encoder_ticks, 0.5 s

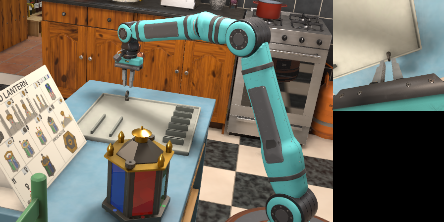R joints 52 22 83 0 75 67, 561 -637 84, 0 1 -100, 87 -48 -1, 18. Camera 789 1118 731, -21 -89 -39, -98 19 8
2638,2301,2993,2049,2899,2812,18

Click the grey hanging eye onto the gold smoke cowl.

2637,2302,3000,2047,2890,2814,18
